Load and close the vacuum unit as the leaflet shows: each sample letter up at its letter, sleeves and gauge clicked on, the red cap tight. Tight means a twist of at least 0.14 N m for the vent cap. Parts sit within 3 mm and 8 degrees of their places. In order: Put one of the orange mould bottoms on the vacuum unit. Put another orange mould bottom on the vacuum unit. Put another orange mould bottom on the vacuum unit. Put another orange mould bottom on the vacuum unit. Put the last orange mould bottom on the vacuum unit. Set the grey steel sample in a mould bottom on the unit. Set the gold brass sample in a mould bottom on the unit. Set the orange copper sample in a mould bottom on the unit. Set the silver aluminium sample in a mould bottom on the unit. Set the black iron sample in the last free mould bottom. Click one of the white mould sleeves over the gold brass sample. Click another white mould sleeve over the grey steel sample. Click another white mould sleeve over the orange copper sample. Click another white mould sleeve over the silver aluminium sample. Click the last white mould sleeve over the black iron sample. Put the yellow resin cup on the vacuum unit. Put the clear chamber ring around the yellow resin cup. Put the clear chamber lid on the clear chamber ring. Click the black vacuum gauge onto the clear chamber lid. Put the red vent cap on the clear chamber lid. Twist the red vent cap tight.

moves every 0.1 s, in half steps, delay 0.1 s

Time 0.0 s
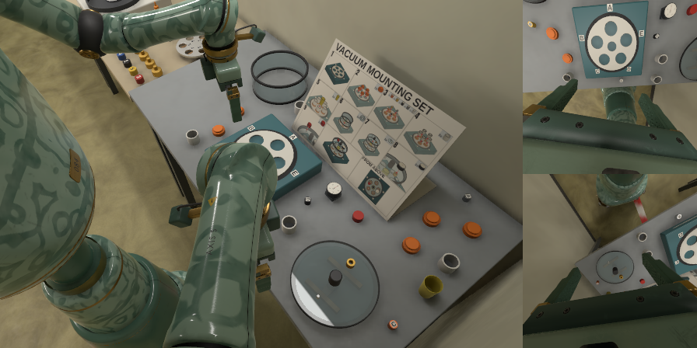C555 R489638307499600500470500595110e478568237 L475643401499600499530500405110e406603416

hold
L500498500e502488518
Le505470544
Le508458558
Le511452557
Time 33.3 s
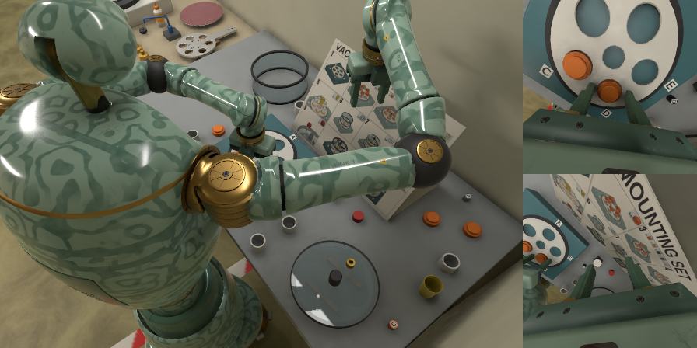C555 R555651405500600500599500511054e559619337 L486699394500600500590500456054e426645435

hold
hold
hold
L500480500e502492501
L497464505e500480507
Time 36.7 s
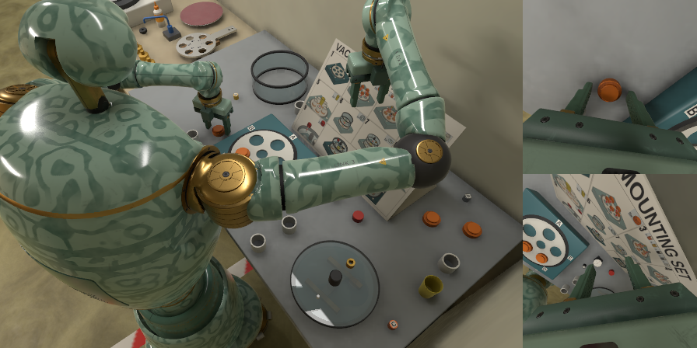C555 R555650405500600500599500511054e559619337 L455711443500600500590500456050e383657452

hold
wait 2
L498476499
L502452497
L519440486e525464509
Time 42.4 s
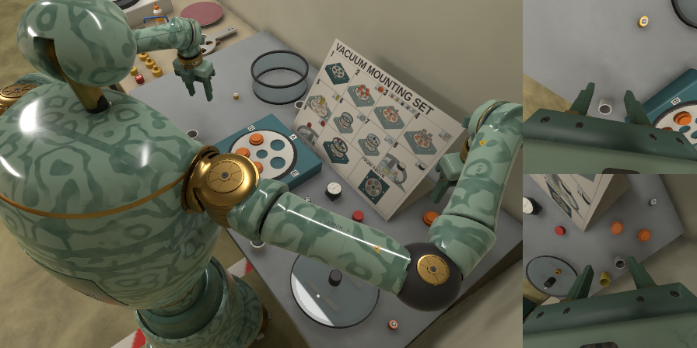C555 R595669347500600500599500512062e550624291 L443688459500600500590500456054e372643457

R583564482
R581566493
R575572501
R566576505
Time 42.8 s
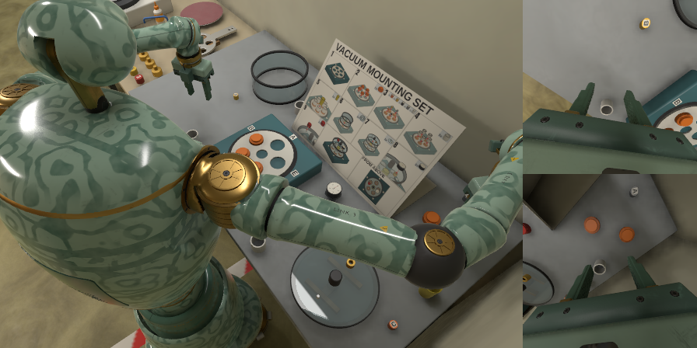C555 R612683343499600500599501511062e554625298 L443688459500600500590500456054e371643457

R548576507
R529570507
R513556506
R504538505
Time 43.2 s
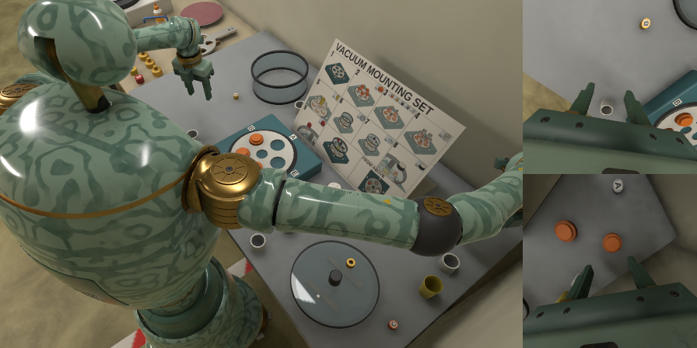C555 R621699344500600500599500511062e558627311 L443688459500600500590500456054e371643457

R501518503
R499506502500500500500
hold
hold
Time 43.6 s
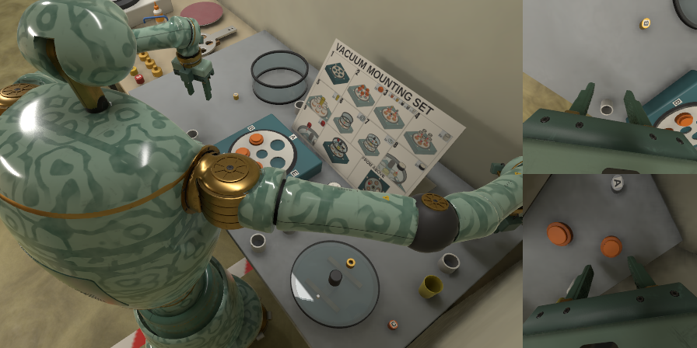C555 R621702344500600500599500511062e558629313 L443688459500600500590500456054e371642457

hold
hold
R504492519
R509488537
R508496532
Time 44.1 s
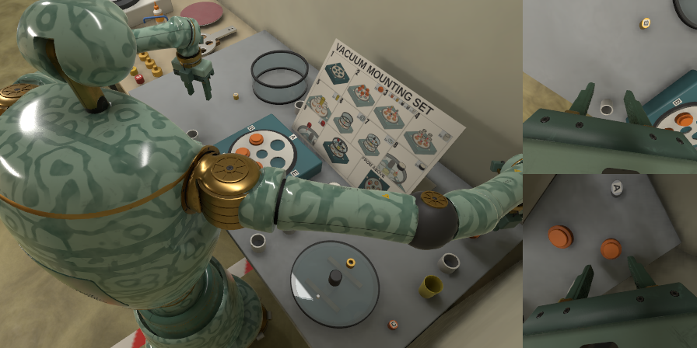C555 R622701347500600500599500511062e558629315 L443688459500600500590500456054e371643457

R501506513
R500506500 L498498499
hold
hold
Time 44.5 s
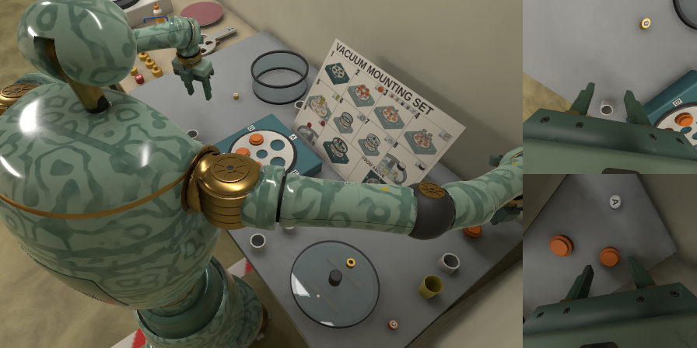C555 R623702350500600500599500511062e559630319 L443688459500600500590500456054e371642457

hold
hold
hold
R498522499
R497542501
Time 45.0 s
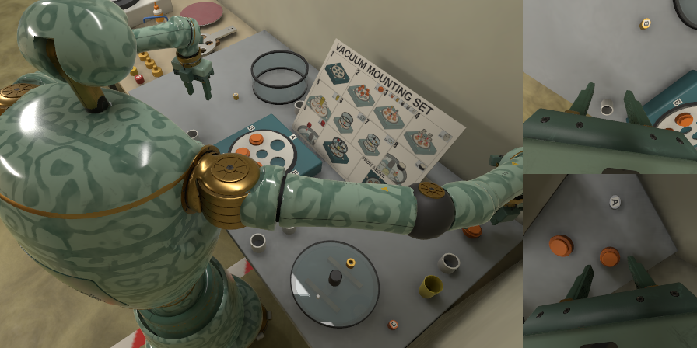C555 R623702350500600500599500511062e559630319 L443688459500600500590500456054e371642457

R499540502
R500524500
R500510500
hold
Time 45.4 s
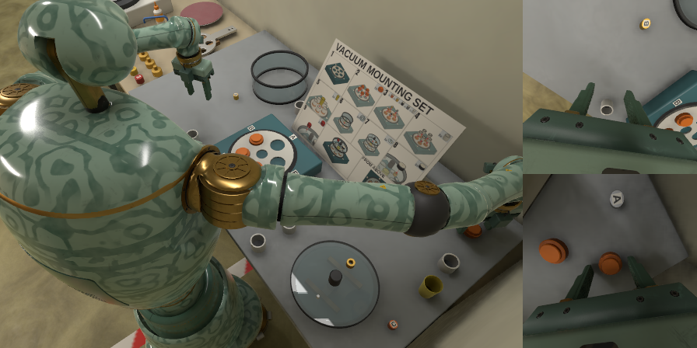C555 R622710350500600500599500511062e559634322 L443688459500600500590500456054e371642457

hold
R498498499500500500467
hold
hold
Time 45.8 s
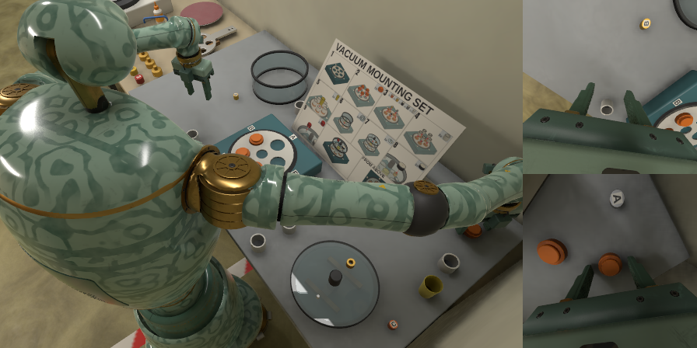C555 R623710350500600500599500511057e559634322 L443688459500600500590500456054e371642457

R500500500
hold
hold
R500476500
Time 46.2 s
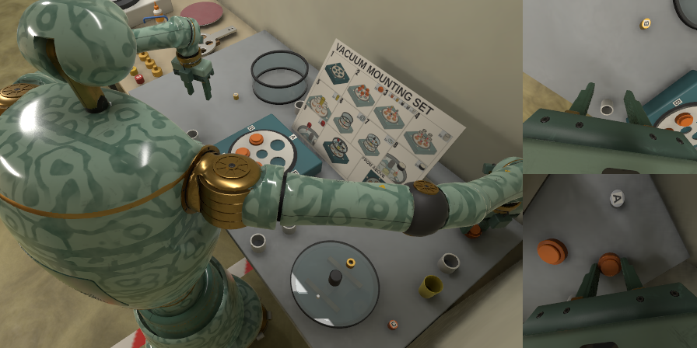C555 R623710350500600500599500511038e559634323 L443688459500600500590500456054e371642457

R498450499
R494422498
R486406500
R467400503
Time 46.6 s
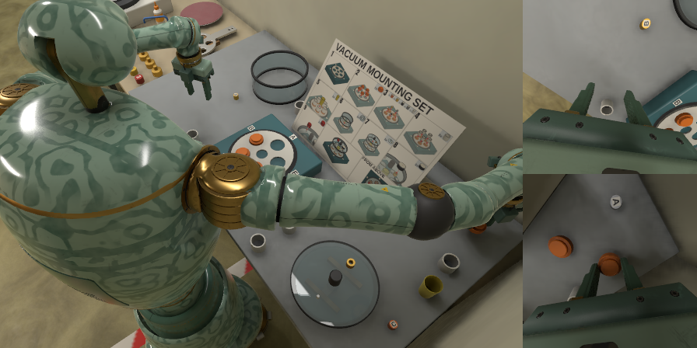C555 R622701350500600500599500511038e559630318 L443688459500600500590500456054e371642457

R451402506
R432410508
R419422511
R406436515
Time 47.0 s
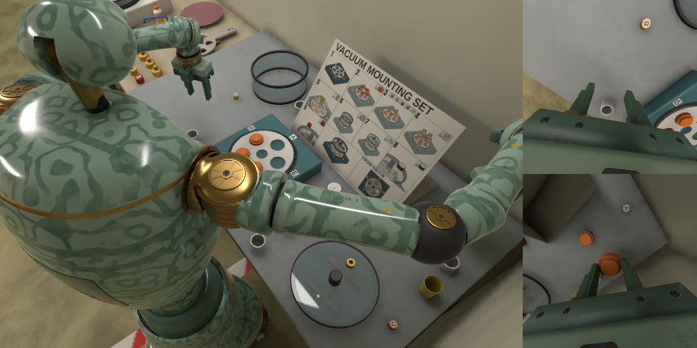C555 R613680351501600500599499511038e556624305 L443688459500600500590500456054e371642457

R401446519501500503500
R395458525
R392468527
R388478532
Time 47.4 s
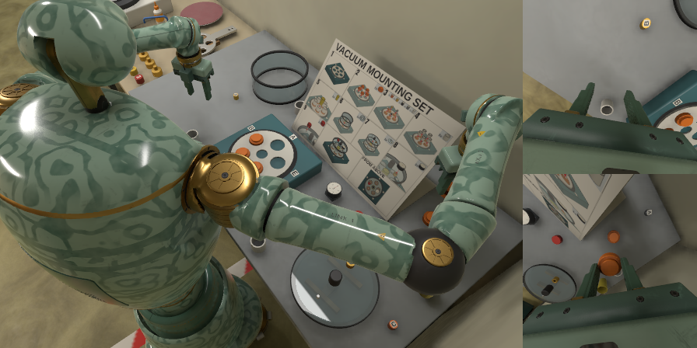C555 R593669355501600500599499511038e552624295 L443688459500600500590500456054e371642457

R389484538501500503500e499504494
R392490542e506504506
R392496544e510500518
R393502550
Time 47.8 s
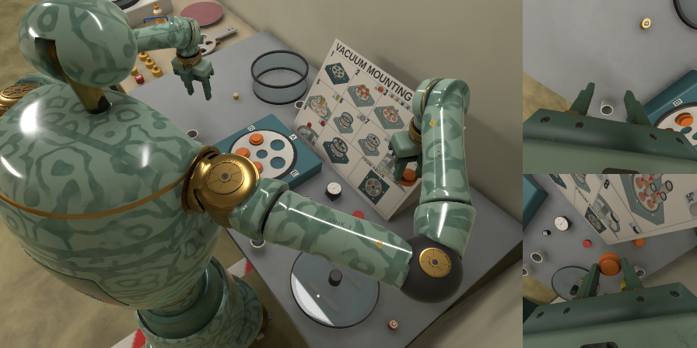C555 R570665362501600500599499511038e552625294 L443688459500600500590500456054e371643458

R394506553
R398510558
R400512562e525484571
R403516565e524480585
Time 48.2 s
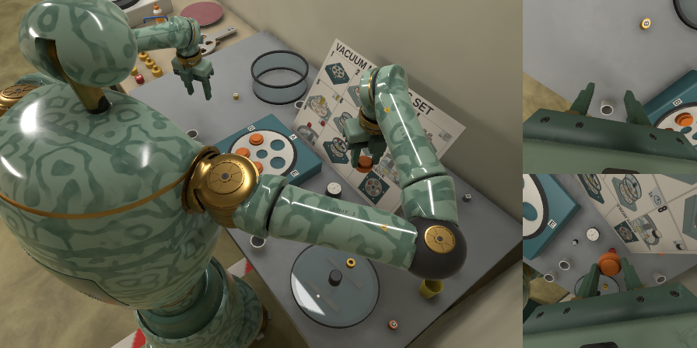C555 R548666373501600500599499511038e555623303 L443688459500600500590500456054e371643458

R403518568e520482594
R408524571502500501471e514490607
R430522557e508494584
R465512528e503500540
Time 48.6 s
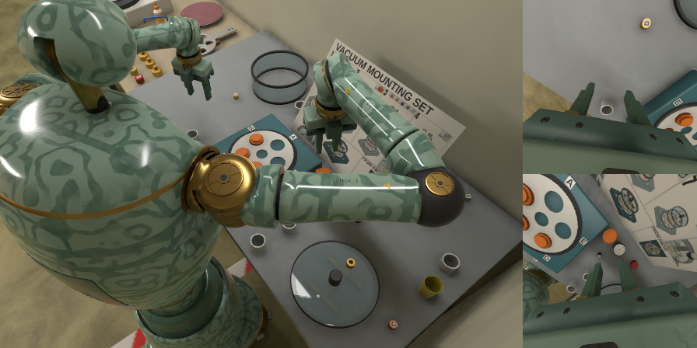C555 R529670387501600499599499511014e559620323 L443688459500600500590500456054e371643457

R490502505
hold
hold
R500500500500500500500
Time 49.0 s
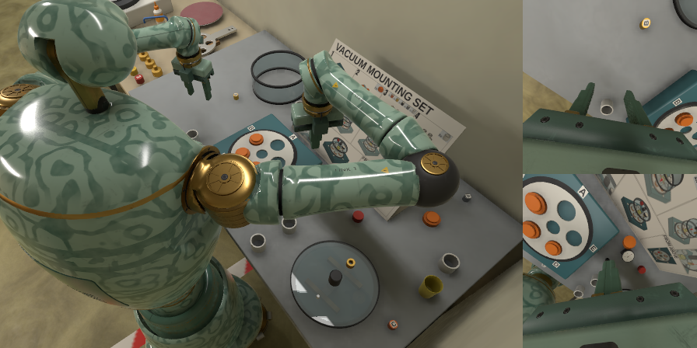C555 R525672391501600500599499511000e560620328 L443688459500600500590500456054e371643457

hold
R501502498500504500540
R513520499500514500540
R525536498500526500540
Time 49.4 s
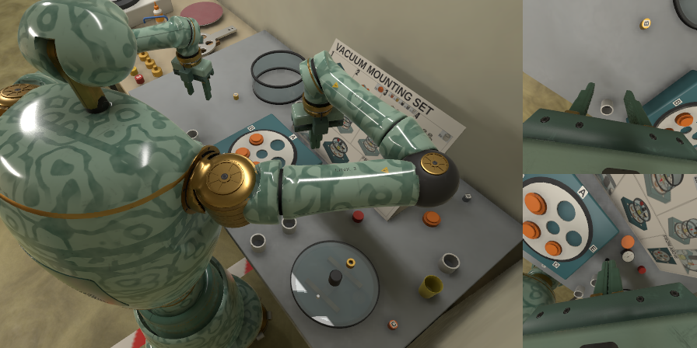C555 R525672391501600500599499510015e560620328 L443688459500600500590500456054e371643457

R533544497500532500518
R535544497502534501500
R535544497502534501500
R534544496501534498500
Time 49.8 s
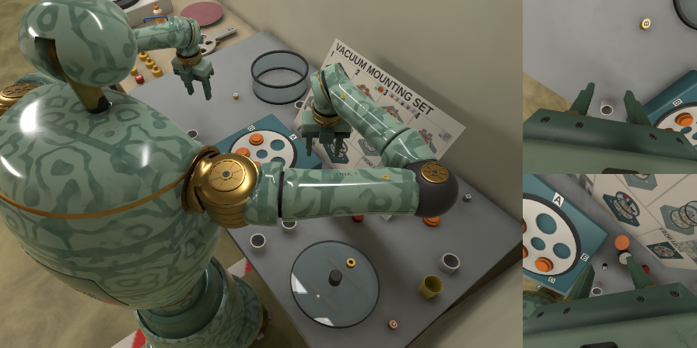C555 R531681391500600499599500489058e560623325 L443688459500600500590500456054e371643457

R533546497501534498500
R527548499500534500500
R520550499500534500500
R516550498503532499500
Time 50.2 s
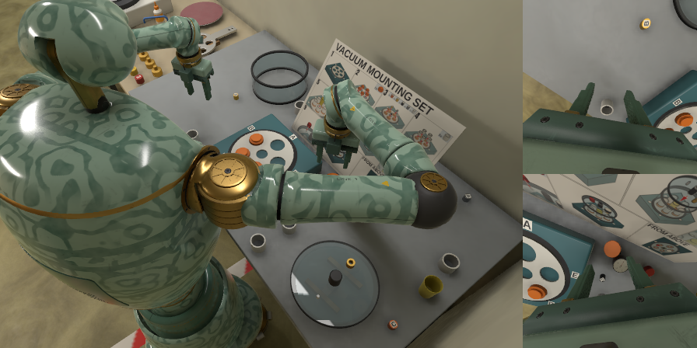C555 R538691390500600499593500464058e560627322 L443688459500600500590500456054e371643457

R508538498503518499500
R501522498500506500500
R498508499
hold
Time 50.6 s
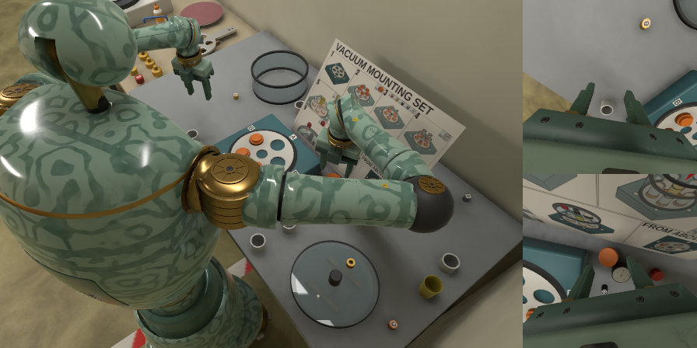C555 R540699390500600500587500450058e559630322 L443688459500600500590500456054e371643457

hold
hold
hold
R498504499510492495495
R498508496523486491500
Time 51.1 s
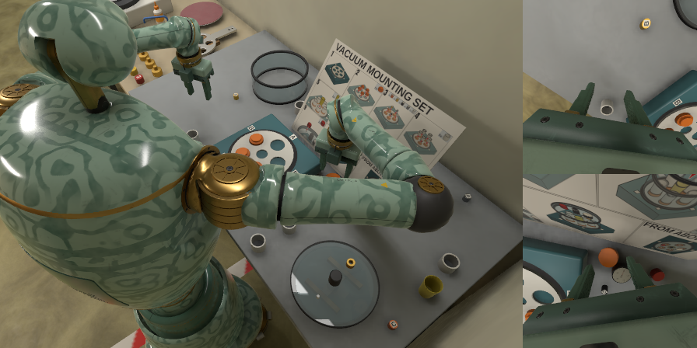C555 R540699390500600501587500451055e559630322 L443688459500600500590500456054e371643457

R497510493527484489500
R496508495527482489500
R495510497527482489500
R495510497524484489500
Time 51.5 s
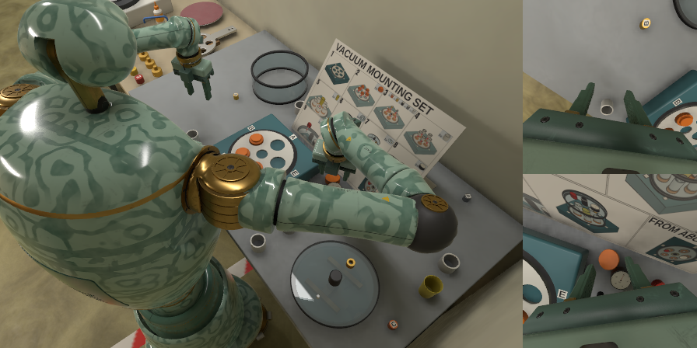C555 R540702389507598520593501462053e558630314 L443688459500600500590500456054e371643457

R497518501516490494500
R498528506
R502530508
R503524507
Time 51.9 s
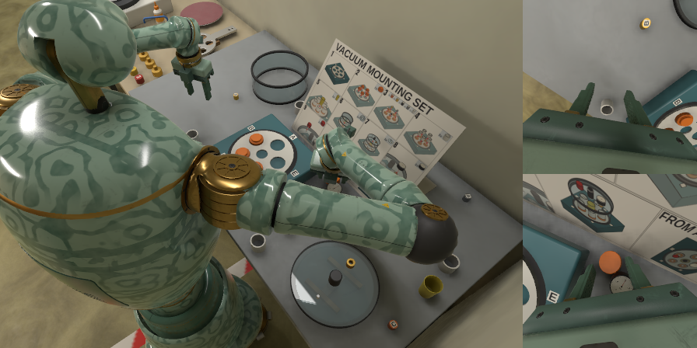C555 R539707390510595529595500468053e557630309 L443688459500600500590500456054e371643457

R502518504
R501512503
R501506503
hold
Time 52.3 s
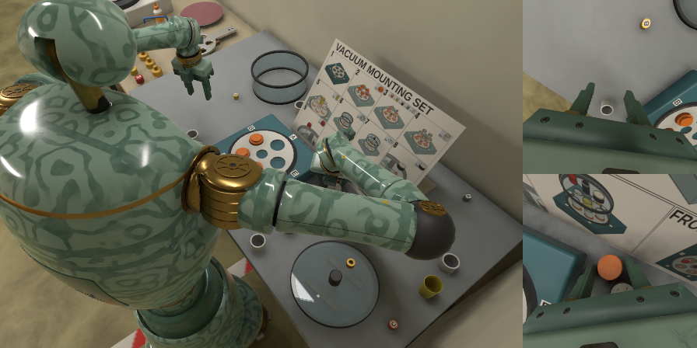C555 R540710391510595529595500468053e558632312 L443688459500600500590500456054e371643457

hold
R498498499500500500476
hold
hold
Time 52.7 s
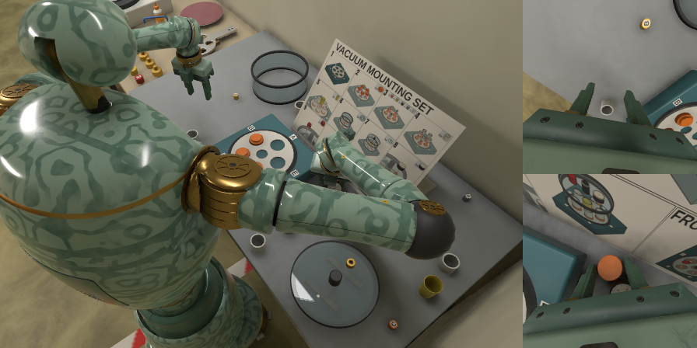C555 R540710391510595529595500468041e558632312 L443688459500600500590500456054e371643457

hold
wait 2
R501488503
R503474507
R504448512
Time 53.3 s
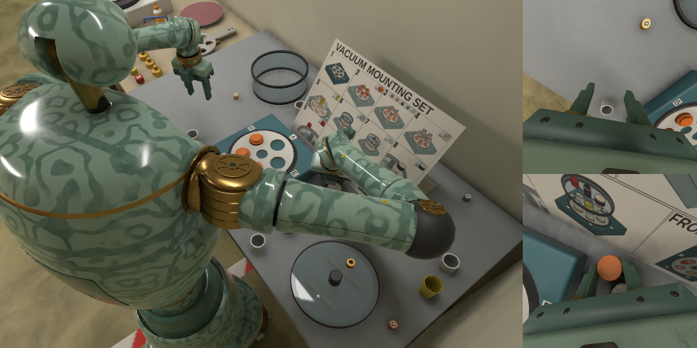C555 R540709392510595529595500468040e558632312 L443688459500600500590500456054e371643457

R502428516501500503500
R486432517500504514500
R471448519500506529500
R464458519500508536500
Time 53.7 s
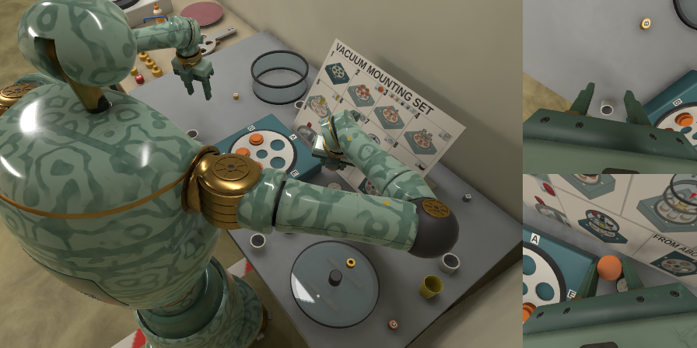C555 R538696395504596529594507466040e558629311 L443688459500600500590500456054e371643457

R463460521501510539500 L502496497501500498508
R463460521501508539500 L517482485505504489500
R464458519501508539500 L534466474509510479500
R464458519501510539500e502492508 L541460467509512475500
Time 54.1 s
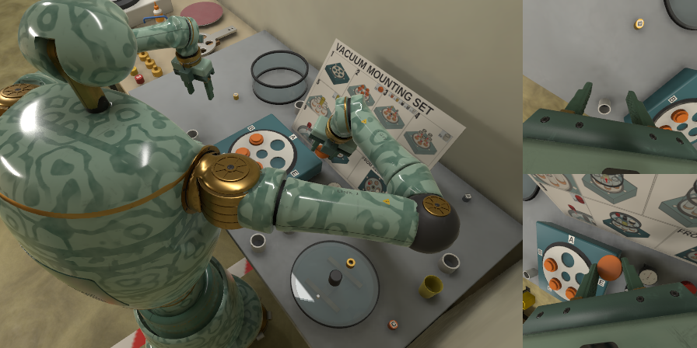C555 R530687400479593530586532461040e558628313 L445686457505600503589496454062e371643457

R464460519501510539500e502492508 L541460467507512474500
R464460519501508539500 L541460467507512474500
R464460519502508537500 L541460467509512475500
R465462520501508539500 L540460469510512473500
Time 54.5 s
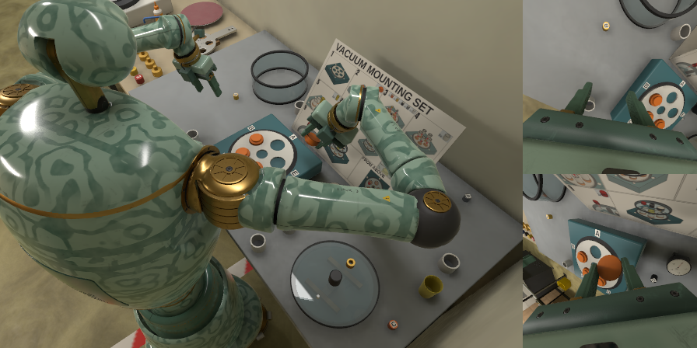C555 R523679404456583533571555456040e559627314 L454677451524597508583483446062e372644457

R465462520501510539500 L540460469510512473500e510520495
R463464521501510539500 L539460470509512475500
R465464520502508537500 L537462469509512475500
R465464520502508537500 L537462469510512473500
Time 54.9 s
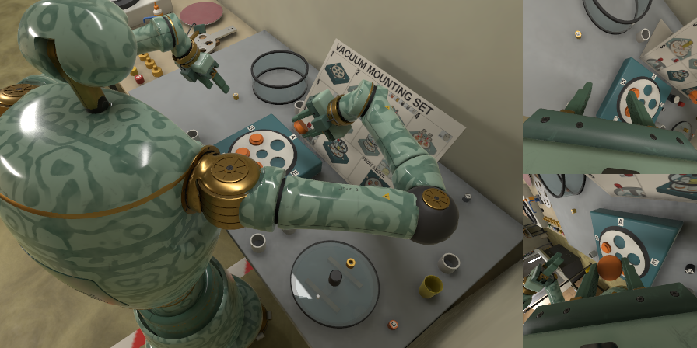C555 R515671408437568537549572452040e559628316 L463669444543590511573473438062e374646456

R466466519501510539500 L536462471509512472500
R467468521501510539500 L536462471509514475500
R467470521501508539500 L533462471509512475500
R468470520501508539500 L533464471510512473500e516532487
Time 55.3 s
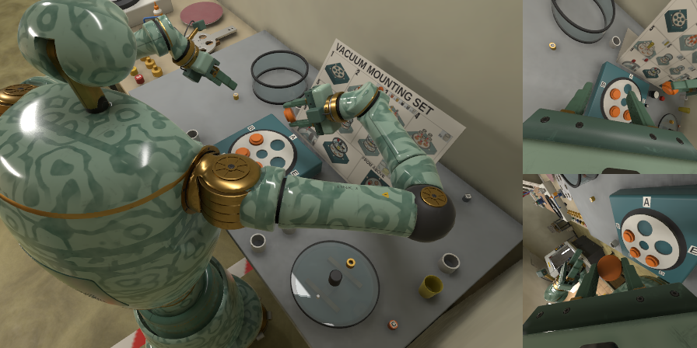C555 R508664413423548542524583449040e559630318 L470661438560579512561465429062e377650455

R470470521502510537500 L532464473509512472500
R468470520502510537500 L529466474510512473500
R468472520501508539500 L529466474510512473500
R470474521501508539500 L528466475510512473500
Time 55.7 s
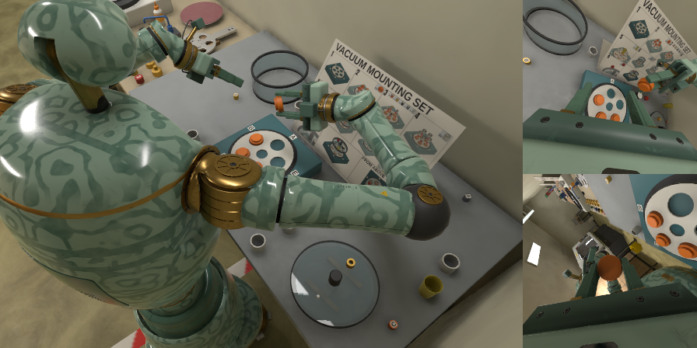C555 R502657418416525547497586449040e559633320 L477653433575565512547459422062e380656453

R472474520502510537500 L527468477509512475500
R472474520502510537500 L524472478509512475500
R472474520501510539500 L521472478509512472500
R471476519499510538500 L519474481510512473500
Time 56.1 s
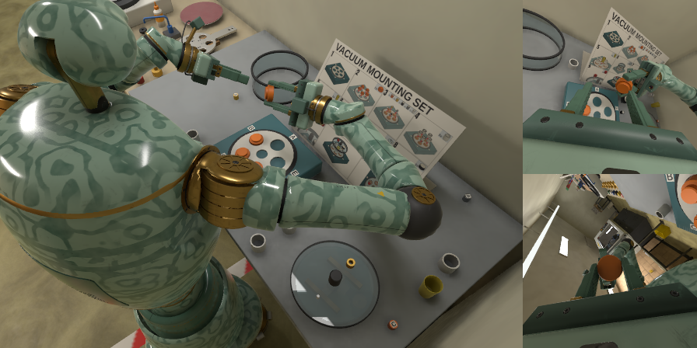C555 R496652422415501553470582451040e558638323 L483647428587549508532457416062e383662449

R474478519500508536500e495530516 L515478484509510475500
R485486512502506523500 L508486491505506484500
hold
R498498499500500500500
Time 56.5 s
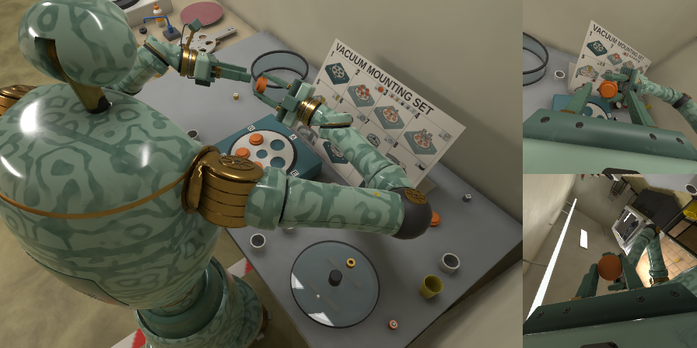C555 R492648426420483557452574453040e557645326 L485643426593536505521458412062e383668446

L499500497
hold
hold
L508514495497506491500
L514526493493512481500
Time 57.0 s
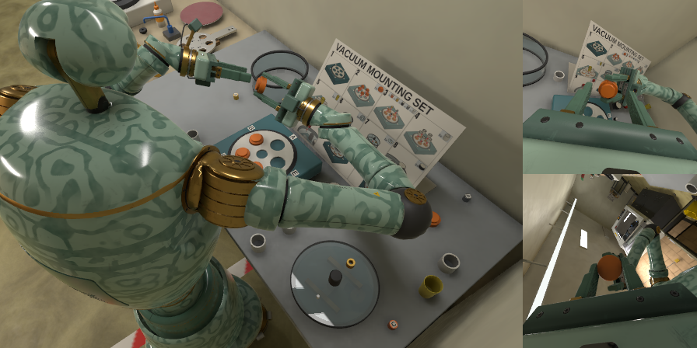C555 R492648426419484557452574453040e557645326 L485643425593536505521457412062e383668445

L518524495495508485500
L519514496
R501500498 L519510496
L516508498
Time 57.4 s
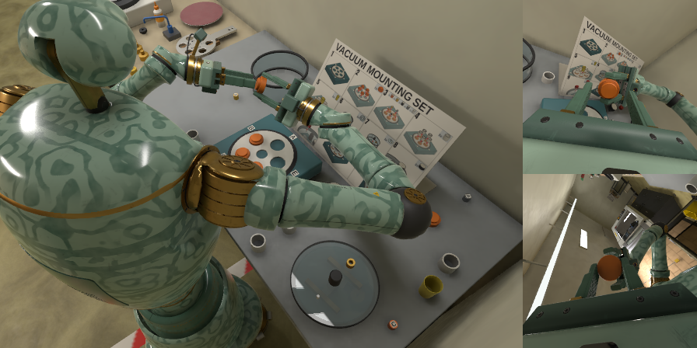C555 R492648426419484557452574453040e557645326 L489648424596528499513453413062e381676440

L510506499
L508502498
hold
L501500498
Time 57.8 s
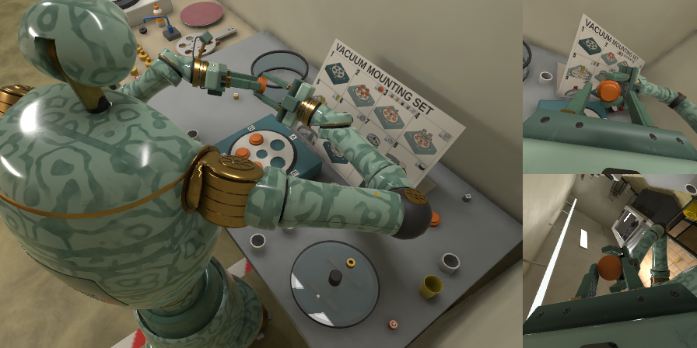C555 R492649426419484557452574453040e557645326 L492649424596528499513453413062e383676439

hold
L498500499500500500467
hold
hold
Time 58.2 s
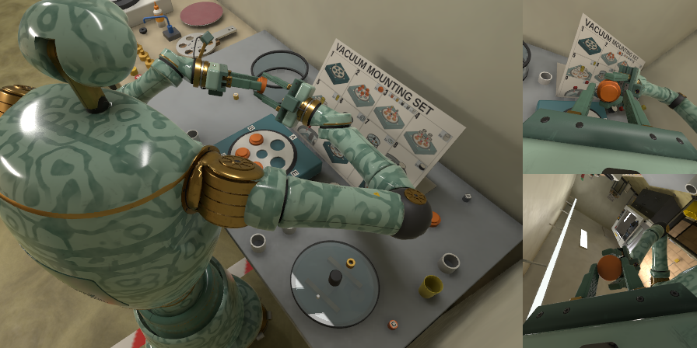C555 R492649425419484557452574453040e557645326 L492649424596528499513453412039e383676439

hold
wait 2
L498498499500500500511
hold
hold
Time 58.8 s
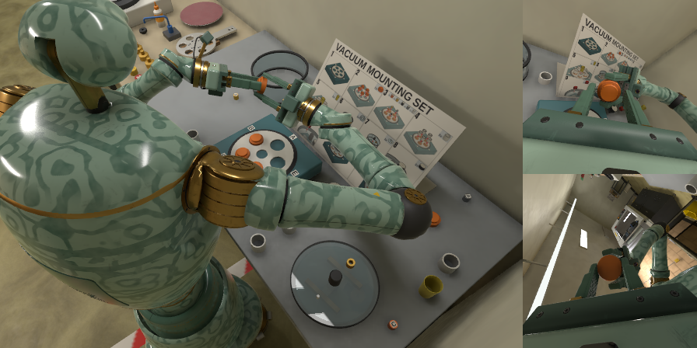C555 R492649426419484557452574453040e557645326 L492649424596528499513453413049e383676439

L500500500
L503500499
L504498501
L504498501
L503498499
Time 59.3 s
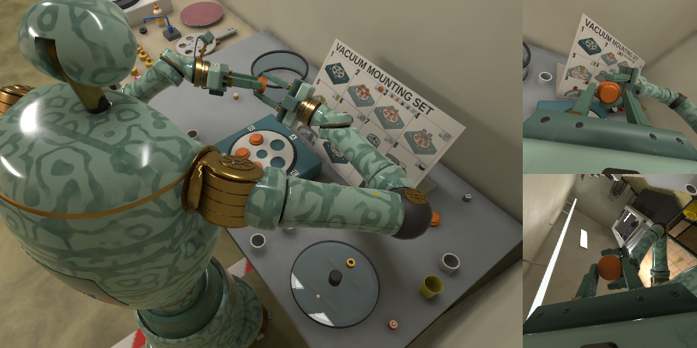C555 R492649426419484557452574453040e557645326 L493649424596528499513453413049e384676439

hold
hold
L500500500500500500480
hold
L499498497
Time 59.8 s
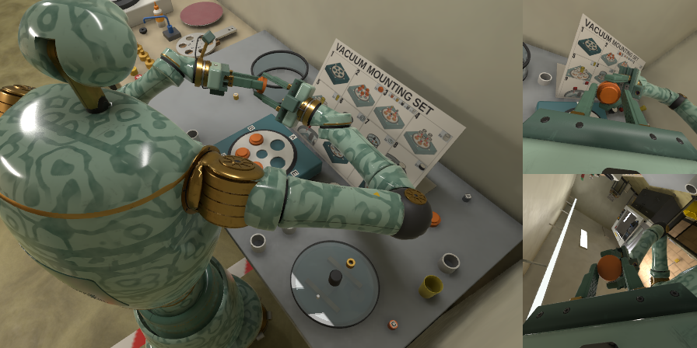C555 R492649425419484557452574453040e557644326 L493649424596528500513453413039e384676439

hold
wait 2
R500500500500500500522
hold
R498498499
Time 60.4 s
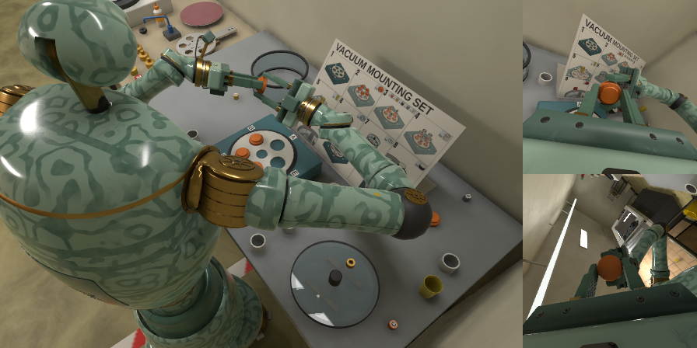C555 R492649425419484557452574453058e557645326 L493649424596528499513453413039e384676439

hold
hold
hold
R511502490
R524504482
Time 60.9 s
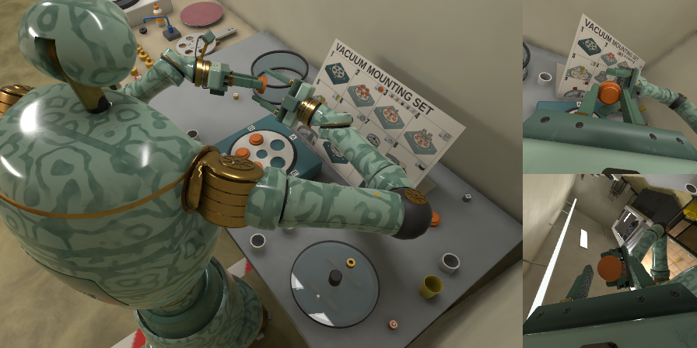C555 R492648425419484557452574453062e557644326 L493649424596528499513453413039e384676439

R534500474
R536496474498500499500
R537504472489502491500
R537512472478506483500
